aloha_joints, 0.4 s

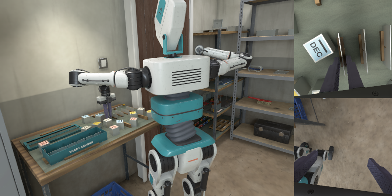R joints 104 84 -81 135 -72 105 -127, 288 -330 218, 0 0 -100, 0 -100 0, 128. L joints 95 59 -110 101 90 -74 64, 454 325 41, 0 0 -100, 40 -92 0, 17. Torso joints 404. Base. Camera -864 523 566, 89 -34 -29, -37 -93 -6
[1.654, 1.038, -1.928, 1.756, 1.564, -1.283, 1.120, 0.13, 1.816, 1.472, -1.415, 2.348, -1.265, 1.834, -2.222, 1.00, 0.404, 0.000, 0.000, 0.000]

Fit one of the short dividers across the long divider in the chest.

[1.652, 1.037, -1.927, 1.756, 1.563, -1.282, 1.121, 0.00, 1.816, 1.471, -1.416, 2.347, -1.265, 1.834, -2.222, 1.00, 0.404, 0.000, 0.000, 0.000]
